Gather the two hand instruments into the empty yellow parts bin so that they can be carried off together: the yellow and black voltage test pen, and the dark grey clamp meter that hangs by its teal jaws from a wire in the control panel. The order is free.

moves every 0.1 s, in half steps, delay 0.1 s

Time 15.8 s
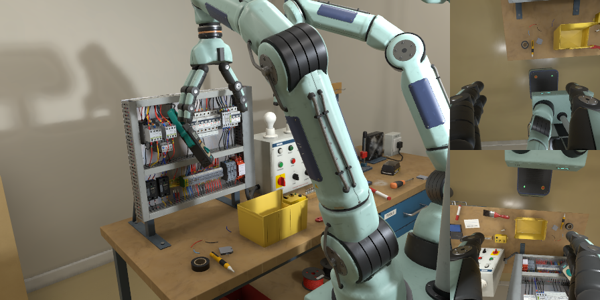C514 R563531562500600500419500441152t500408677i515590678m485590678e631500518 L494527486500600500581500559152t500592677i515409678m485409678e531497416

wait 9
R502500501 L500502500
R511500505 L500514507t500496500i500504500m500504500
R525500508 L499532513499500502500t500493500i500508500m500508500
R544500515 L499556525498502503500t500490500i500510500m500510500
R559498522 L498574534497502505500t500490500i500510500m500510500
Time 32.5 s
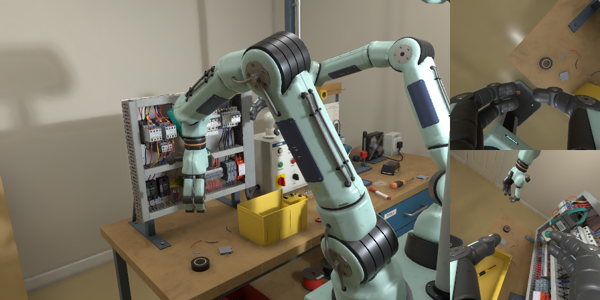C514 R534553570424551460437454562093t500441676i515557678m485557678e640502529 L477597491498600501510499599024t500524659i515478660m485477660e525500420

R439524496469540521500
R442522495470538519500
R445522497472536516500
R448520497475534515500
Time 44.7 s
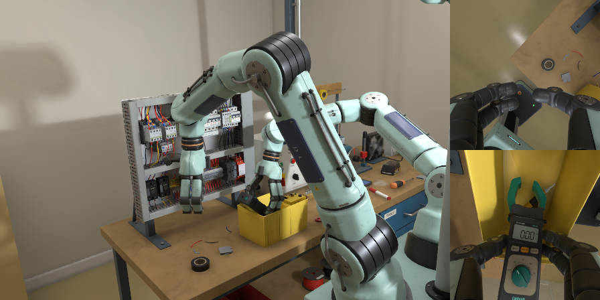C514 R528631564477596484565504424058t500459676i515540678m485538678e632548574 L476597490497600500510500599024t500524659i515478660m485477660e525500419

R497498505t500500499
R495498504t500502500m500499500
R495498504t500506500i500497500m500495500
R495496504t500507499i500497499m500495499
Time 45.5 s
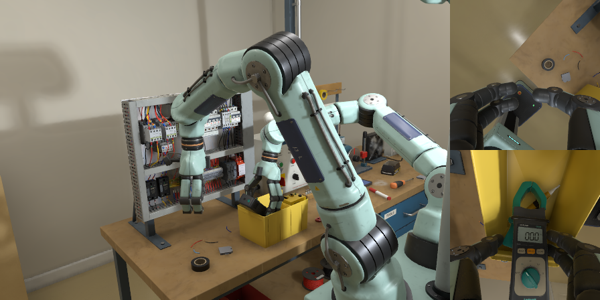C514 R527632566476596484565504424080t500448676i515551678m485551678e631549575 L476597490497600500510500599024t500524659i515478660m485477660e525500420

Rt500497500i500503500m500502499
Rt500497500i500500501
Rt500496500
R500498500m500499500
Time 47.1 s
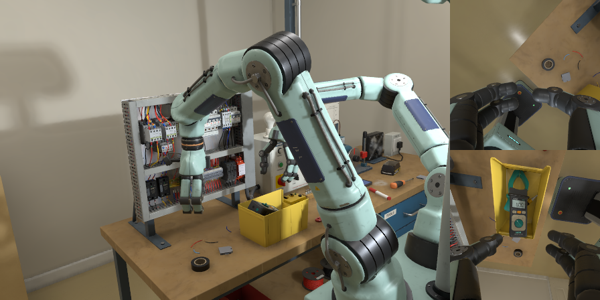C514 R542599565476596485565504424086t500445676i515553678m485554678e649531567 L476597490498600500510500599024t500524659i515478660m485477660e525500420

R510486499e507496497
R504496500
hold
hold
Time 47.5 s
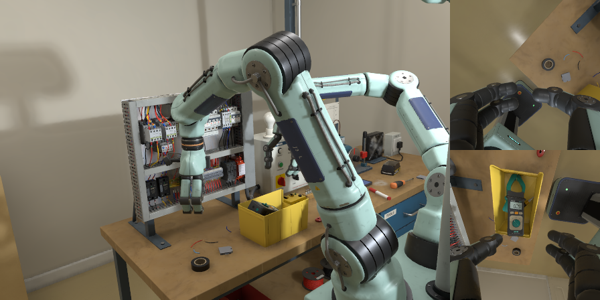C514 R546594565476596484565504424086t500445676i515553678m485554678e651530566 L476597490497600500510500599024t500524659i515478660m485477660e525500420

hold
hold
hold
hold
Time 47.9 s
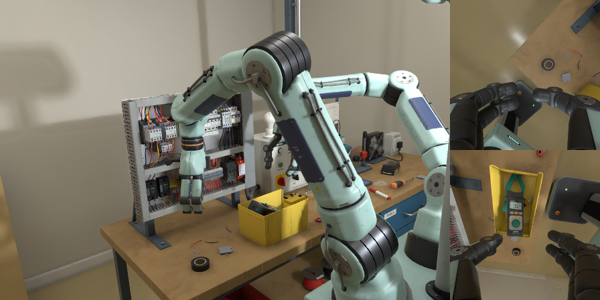C514 R546594565476596484565504424086t500445676i515553678m485554678e651530566 L476597490497600500510500599024t500524659i515478660m485477660e525500420

hold
hold
hold
hold
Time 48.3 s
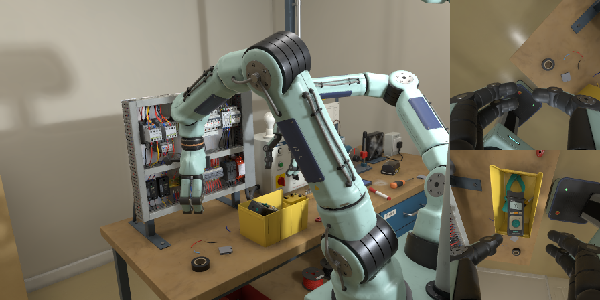C514 R546594565476596484565504424086t500445676i515553678m485554678e651530566 L476597490497600500510500599024t500524659i515478660m485477660e525500420

done
